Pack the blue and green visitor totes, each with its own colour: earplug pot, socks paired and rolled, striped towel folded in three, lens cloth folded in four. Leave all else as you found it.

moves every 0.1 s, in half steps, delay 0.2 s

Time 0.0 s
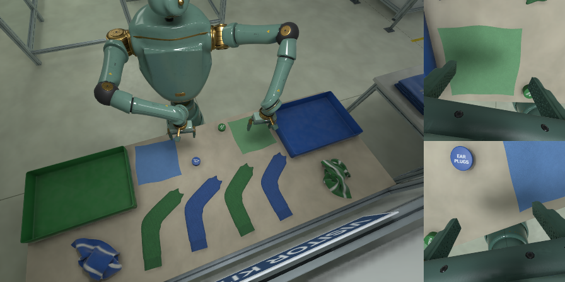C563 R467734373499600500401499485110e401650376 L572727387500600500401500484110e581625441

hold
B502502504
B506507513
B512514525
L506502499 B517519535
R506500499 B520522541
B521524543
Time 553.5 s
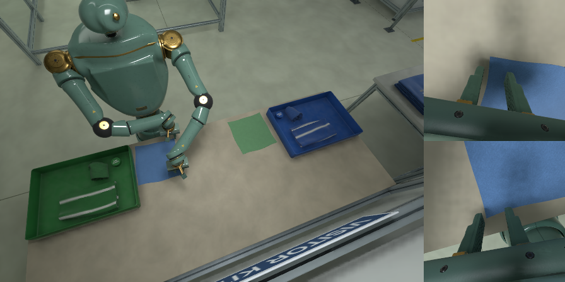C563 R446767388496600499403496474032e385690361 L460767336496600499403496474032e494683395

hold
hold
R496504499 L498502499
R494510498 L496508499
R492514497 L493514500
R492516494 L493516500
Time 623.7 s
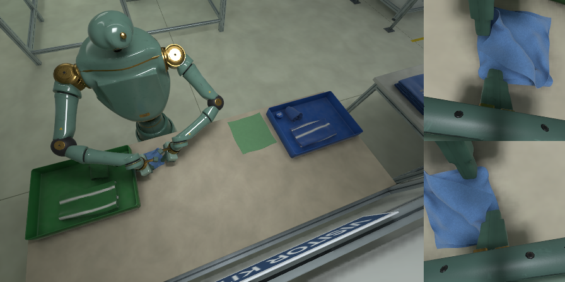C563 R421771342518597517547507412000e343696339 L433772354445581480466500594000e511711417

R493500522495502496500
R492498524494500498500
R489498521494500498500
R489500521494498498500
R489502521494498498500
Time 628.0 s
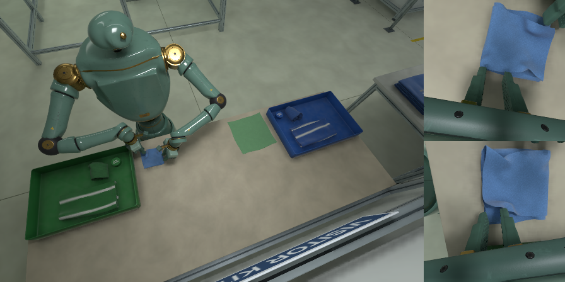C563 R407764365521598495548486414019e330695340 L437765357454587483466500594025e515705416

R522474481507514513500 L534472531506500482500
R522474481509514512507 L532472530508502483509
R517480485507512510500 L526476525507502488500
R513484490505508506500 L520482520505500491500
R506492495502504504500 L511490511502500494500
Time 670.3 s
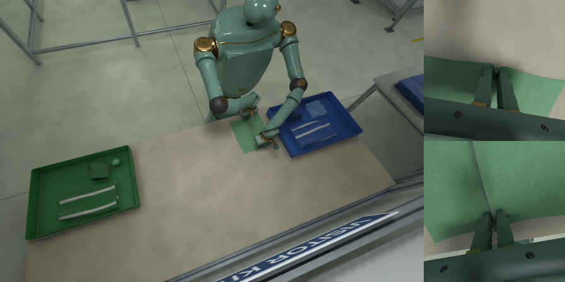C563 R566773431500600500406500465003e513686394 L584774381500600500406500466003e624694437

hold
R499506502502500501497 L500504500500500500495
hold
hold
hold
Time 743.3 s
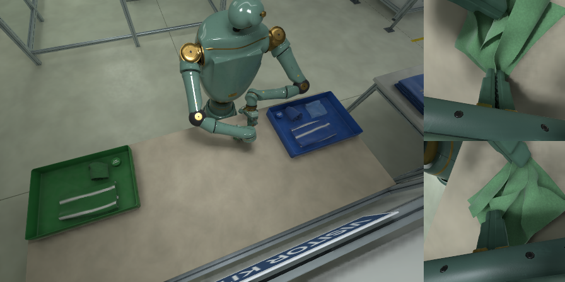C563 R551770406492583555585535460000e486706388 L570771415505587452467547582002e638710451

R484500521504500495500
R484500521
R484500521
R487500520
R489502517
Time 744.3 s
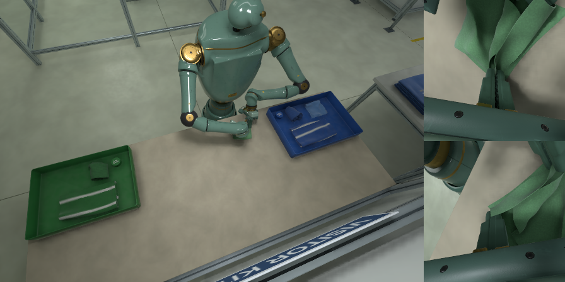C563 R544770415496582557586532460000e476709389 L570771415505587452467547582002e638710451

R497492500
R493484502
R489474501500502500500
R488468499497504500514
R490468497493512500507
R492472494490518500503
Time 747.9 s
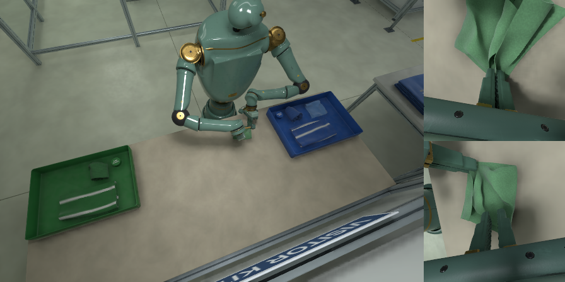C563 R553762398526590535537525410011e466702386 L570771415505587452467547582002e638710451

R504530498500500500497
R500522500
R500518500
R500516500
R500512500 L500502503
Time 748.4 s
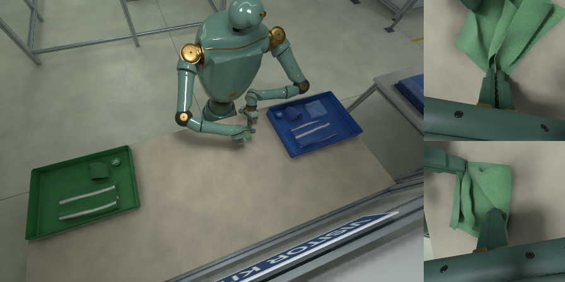C563 R554770397526589537538526411000e470707388 L570771415505587452467547582002e638710451

R500508500 L500498503
L499492502500502500500
L499490502497506500500
L499492502496514499500
L500496503494518498500e513484503
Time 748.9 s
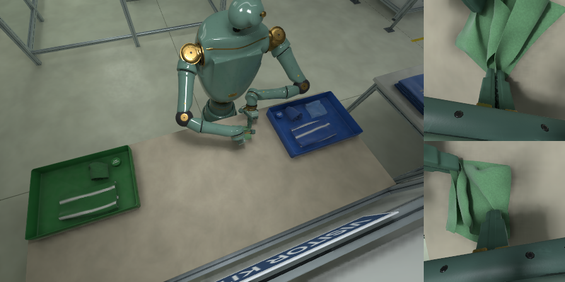C563 R554772397526589536538525411000e470708389 L569770416505587452468547582002e638709451

L499498502494522498500
L499498502493522500500
L499500502493522500500
L500500503493522500500
L499500502493524500500
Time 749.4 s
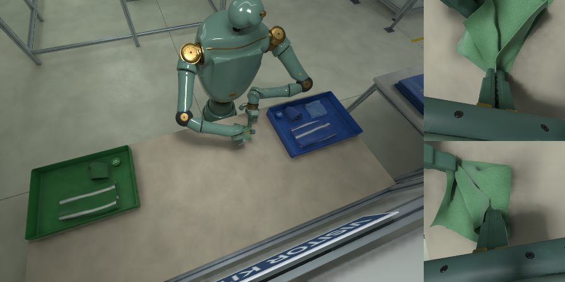C563 R554772397526589536538525411000e470708389 L569770416497585447483552584002e641706452

L498500503492522497500
L498498503492522497500
L498498503493522500500
L500500503493522500500e514478501
L500500503494522498500
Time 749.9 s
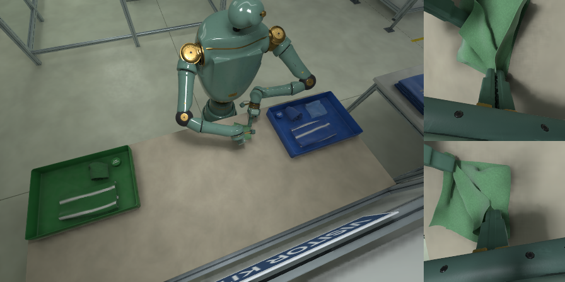C563 R554772397526589536538525411000e470708389 L569769417487581443501558582002e645703454

L499500502496516499500
L499500502497512500500
L499500502
hold
hold
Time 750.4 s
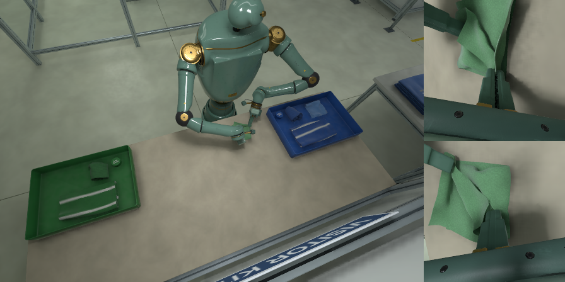C563 R554772397526589536538525411000e470708389 L569770417479579442514561578002e647699455

L500502500501496498500
R500500500 L501504498501492498500
R502498501 L500508497503488500500
R502496504 L498508496504486501500
R502496507503500502500 L498506496504488498500
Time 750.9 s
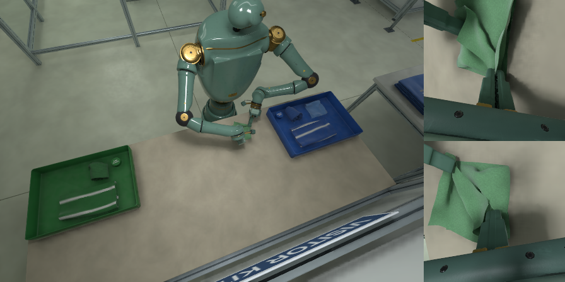C563 R555772397526589536538525411000e470708389 L569770417481579442511561579002e647700454

R504496511506498505500 L498506499503490500500
R505496516507498508500
R504498518507498508500
R500498520506498505500 L500504500501500498500
R496500522505498504500
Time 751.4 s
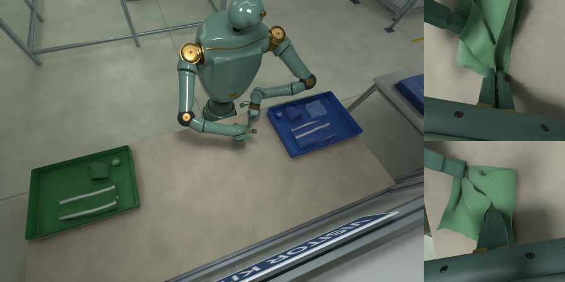C563 R556771400523589540537530412000e473708388 L569771416486580442504559581002e645703454

R495500524
R495500524
R492498524
R491498525
R490500523
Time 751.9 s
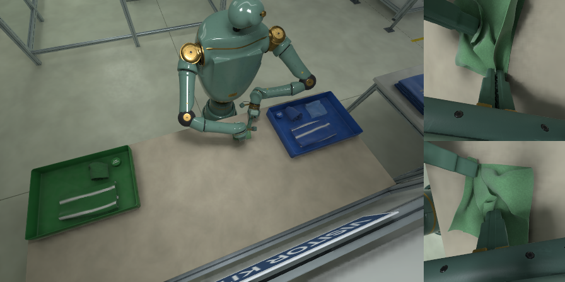C563 R554771405520588543537533413000e473708389 L569771416487581442505559581002e644703453

R490500523
R489500524
R487500523
R489500521
R489500521
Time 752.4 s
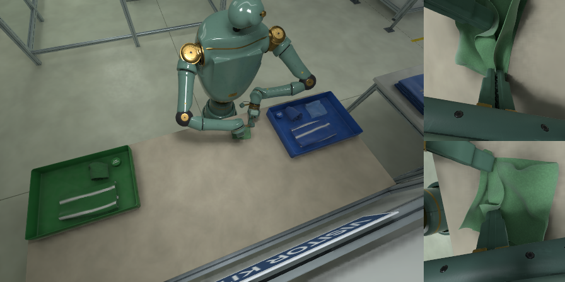C563 R552771411520588543538533413000e470709389 L569771416487581442505559581002e644703453

R489502521
R486500522
R486500522
R486500522
R487500523
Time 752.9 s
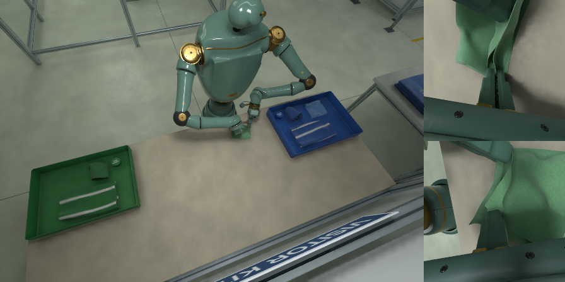C563 R548771417520588542537533413000e467709390 L569771416487581442505559581002e644703453

R488500519
R489500514
R493500510
R498500506
hold
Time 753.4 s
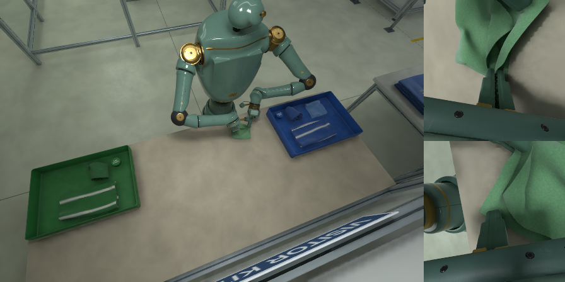C563 R545771422520588543537533413000e464710391 L569771416487581442505559581002e644703453

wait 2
L500502500
L500498500
L500494500
L500492500500500500506
L499492502
L499496502500500500504
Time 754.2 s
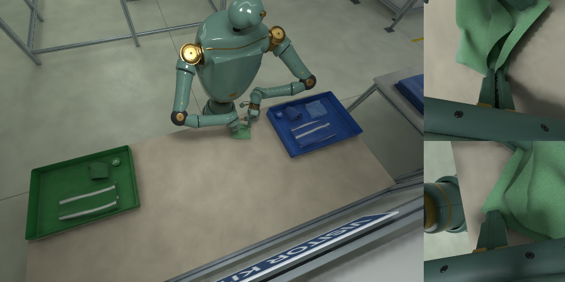C563 R545771422520588543538533414000e464710391 L569771416487581443505558581002e644703453

hold
L500500500500500500504
hold
hold
L500498503
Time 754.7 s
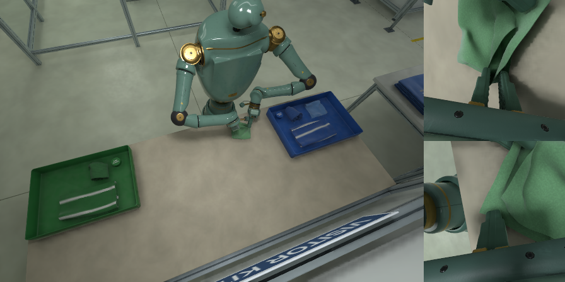C563 R545771422520588543538533414000e464710391 L568770416487581443505558581014e645702453

L501496508
L501492516
R499498502 L501490521
R497496500 L503488522
R497492500 L503484522504500501500
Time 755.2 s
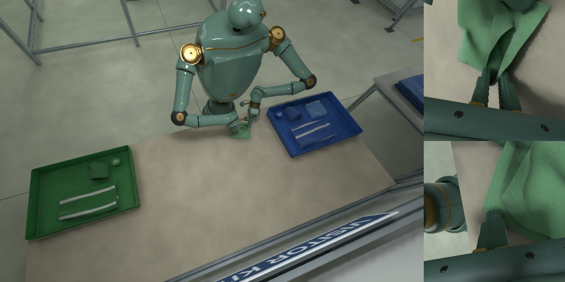C563 R545771422520588543538533414000e464710391 L569769418487581443505558581014e645702454

R493482500 L501472518513498500500
R490472500500500500507 L500462513520496500504
R488464493496502499500 L499458504524494501500e503454470
R489462489492506501513 L502460497529494502500
R491462478483512502500 L504464485530496503500
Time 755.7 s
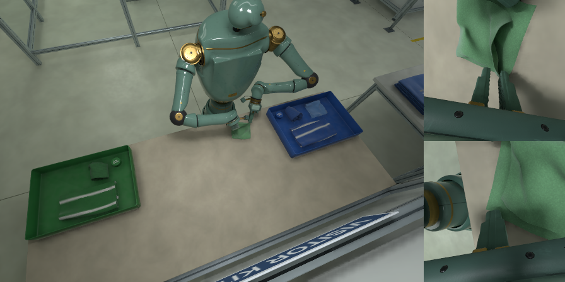C563 R544768422520588543538533413000e462708390 L569763423487585449503552585018e647699454

R493466470478516503510 L505468476532496504506
R495468464475518503500 L506470469534496506500
R494468462475518503509 L506470469532498507504
R495468464472518504500 L506470469531498506500
R496468466475516503504 L505472471529498505500
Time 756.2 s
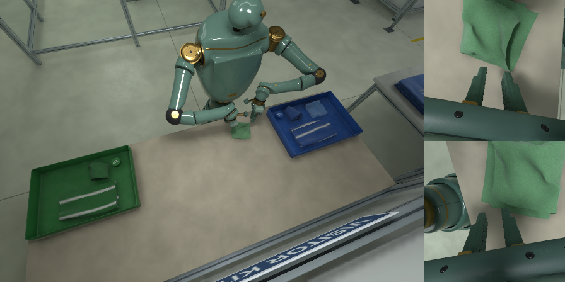C563 R542759415523594526527520406023e459701387 L571755419487595473499527596024e647685447

R495474474480512503500 L504478475524498505500
R497482480486508502500 L502484484516498505500
R499492492492506501500
L501496498503500500505
R499500502
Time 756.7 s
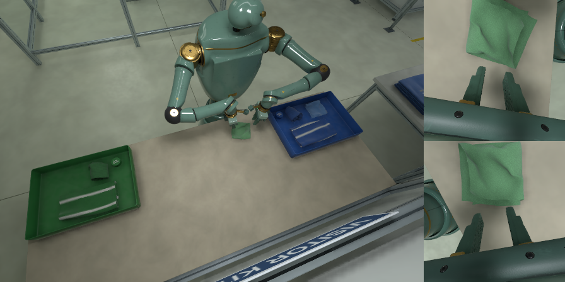C563 R541752407523597504514501401036e459694384 L572749412483598495496504600028e646677444

L500500500500500500497
hold
hold
hold
L497508498501502498495
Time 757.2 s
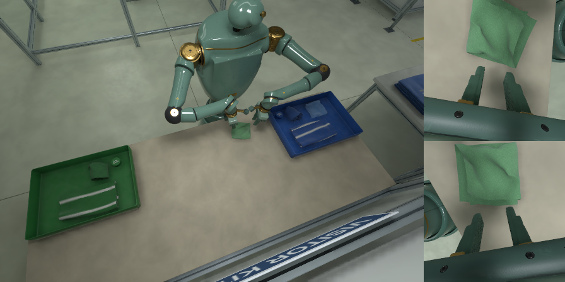C563 R541751407523597503513500401036e460694384 L572749412482598496496503600030e646676444

L493518492501502498484
L488530483502504497500
L485540476502506494492
R500498500 L484546475502508494500
L485546476502506494495
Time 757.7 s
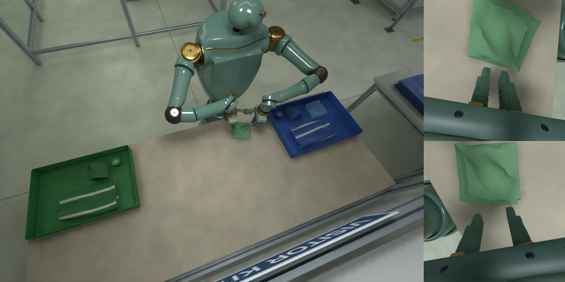C563 R541751407522597503513500401036e460694384 L571753409484599498499502600003e643678441

L489542481502504497500
L493534487501504498500
L496528492
L498524496
L498522499
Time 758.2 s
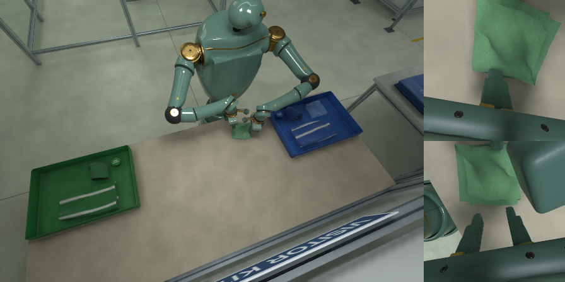C563 R541751407522597503513500401036e460694384 L568764404488599501504499600000e636685436

L498522499
L498522499
L498522499
L498518499
L500514497
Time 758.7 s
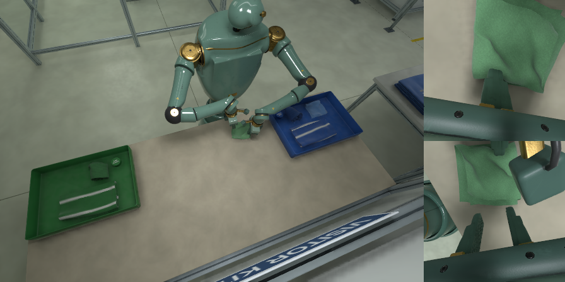C563 R541751407523597503513500401036e460694384 L567770403488599501504499600000e634690436

L500508497
L499504494
L500500490
L500498487
L499498484
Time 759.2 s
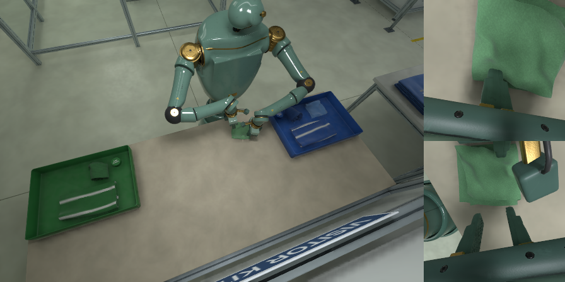C563 R541751407523597503513500401036e460694384 L567773402488599501504500600000e633692436

L498500483
L499500484
L498500486
L500500487
L499500492
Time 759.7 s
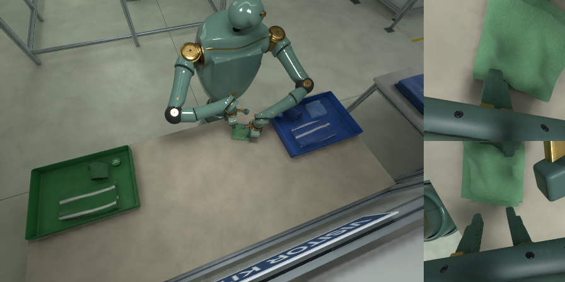C563 R541751407523597503513500401036e460694384 L567773398488599501504500600000e631692435

hold
hold
hold
L502500501499500494500
L500502500499500492500
L500504500499500489500
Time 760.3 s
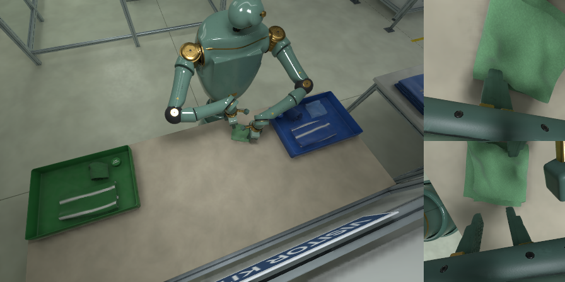C563 R541751407523597503513500401036e460694384 L567773396488599501504500600000e630692434

L500504500500500490500
L500504500500500493500
hold
hold
hold
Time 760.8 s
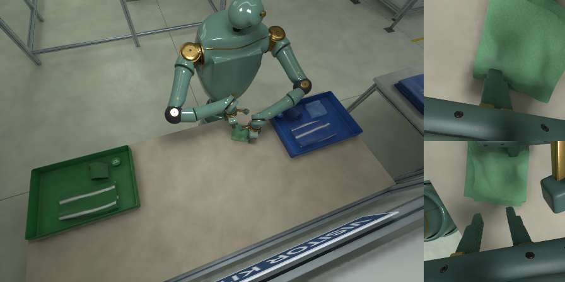C563 R541751407523597503513500401036e460694384 L567773396496600500504500600000e627691432

L500504500
L500504497
L499504494
L499504492
L499504492
L499504492
L500504490
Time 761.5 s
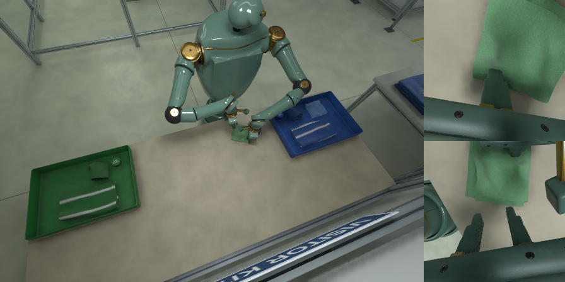C563 R541751407523597503513500401036e460694384 L567773395496600500504500600000e626691432

L499504489
L499504489
L499504492
L499504494
L499504494
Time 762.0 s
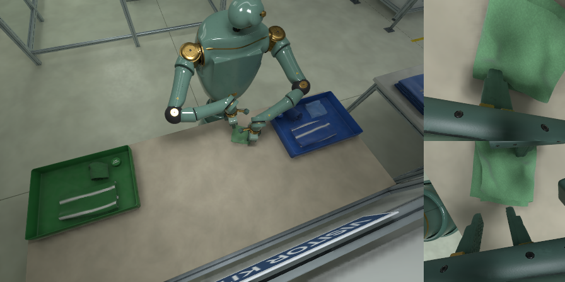C563 R541751407523597503513500401036e460694384 L567773392496600500504500600000e624691431

hold
hold
hold
L500500500
L502494501
L502484501500500503500
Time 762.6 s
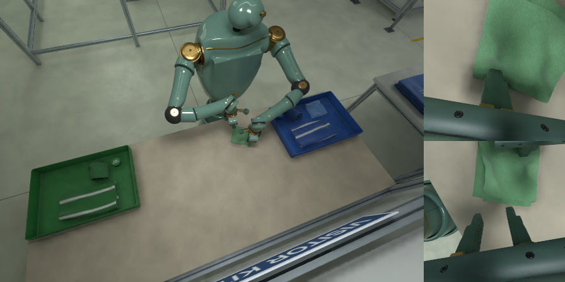C563 R541751407523597503513500401036e460694384 L567773391496600500504500600000e624691431

L500474503499500504500
L504468505500502507500
L508466509501504508500
L516464515501506511500
L519464522501508516500
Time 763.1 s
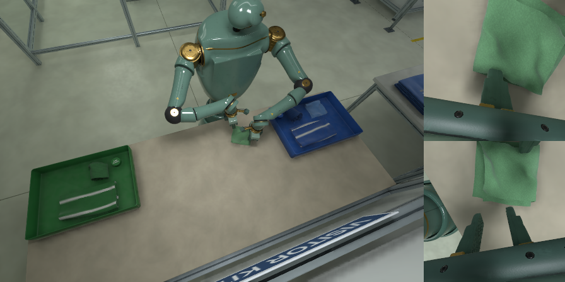C563 R541751407523597503513500401036e460694384 L567768392492600500505500600000e627689431

L521464526502510517500
L520466523502510517500
L515474517502508514500
L509482512503506510500
L504490508
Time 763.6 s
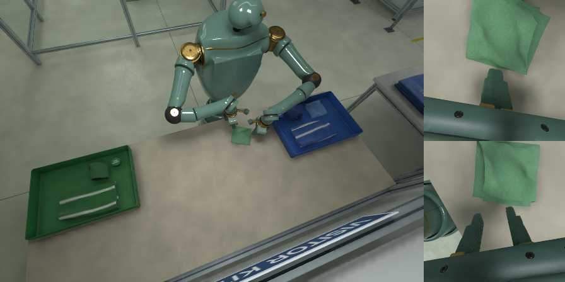C563 R541751407523597503513500401036e460694384 L572759397479598502512500599000e638686438

hold
hold
L500500500499500502500
hold
hold
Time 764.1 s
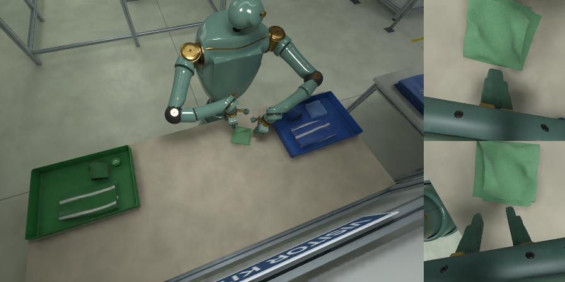C563 R541751407523597503513500401036e460694384 L573757398476597504514500599000e641685441

R502500497500502503500 L510490507500496500514
R505502491499504504500 L522478514500490500512
R508502483500506507500 L539462522500484503500e540468533
R511504476501510508500 L550450531502478504509
R515508471503512510500 L556444535502476504500
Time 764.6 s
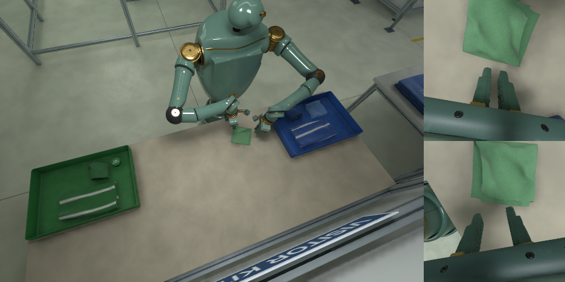C563 R541752406521598502511500401036e461694383 L576754400475597502510500600012e643684443

R519512469503514512500 L557444541500474503508
R527520465503516512500 L553446543499472504500
R535528461503516515500 L549448545499470504508
R539534459503516515500 L547450547501470506500
R539532462505516514500 L543454546502470504503
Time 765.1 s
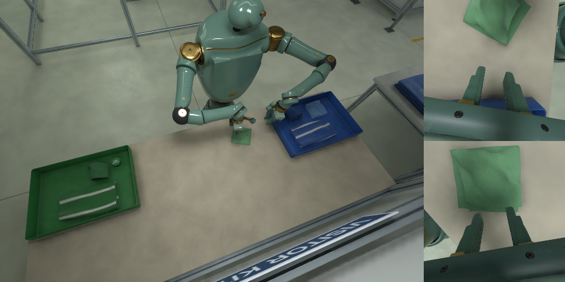C563 R547756397511599503499503400036e469692382 L590740410472596495486501599037e657674458

R530526470503512510500 L532464537500476503500
R520518480502508507500 L521476526502484501500
R510510490 L510488513
hold
L500498500500500500500
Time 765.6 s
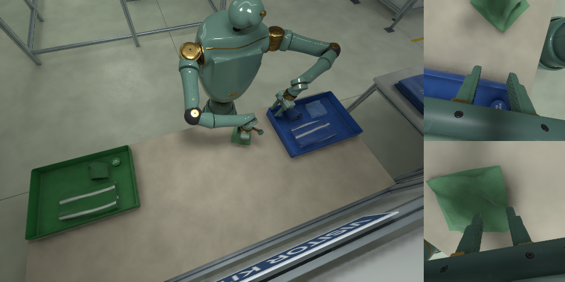C563 R555762390500600506488506401036e483694383 L599731419471595489466500594040e665669476

hold
hold
R498504499
R497510498500498500505
R497520498
R497526498500496500500
